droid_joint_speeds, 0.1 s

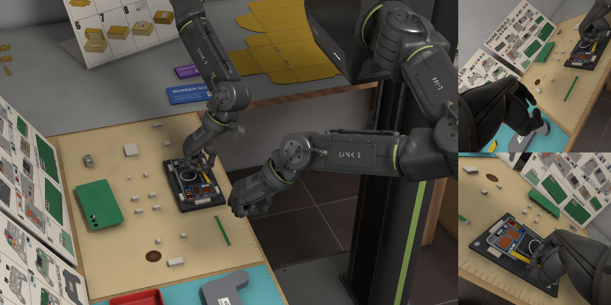R joints 83 15 -125 111 37 -71 124, 414 -8 26, -11 6 -99, 99 -9 -12, 0, tips 15 34 90, 16 43 92, 5 36 58, -8 35 52, -18 33 47. L joints 96 86 -123 134 43 -40 45, 396 271 127, 0 0 -100, -92 38 0, 1, tips 14 -29 91, 15 -49 92, 6 -36 62, -8 -34 55, -18 -33 49. Torso joints 816. Base. Camera 749 1248 1084, -24 -75 -61, -95 31 0

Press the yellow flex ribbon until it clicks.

[0.00, 0.00, 0.00, 0.00, 0.00, 0.00, 0.00, 1.00, 0.000, 0.000, 0.000, 0.000, 0.000, 0.000, 0.000, 0.000, 0.000, 0.000, 0.000, 0.000, 0.000, 0.000, 0.000, 0.00, 0.00, 0.00, 0.00, 0.00, 0.00, 0.00, 0.99, 0.000, 0.000, 0.000, 0.000, 0.000, 0.000, 0.000, 0.000, 0.000, 0.000, 0.000, 0.000, 0.000, 0.000, 0.000, 0.000, 0.000, 0.000, 0.00]
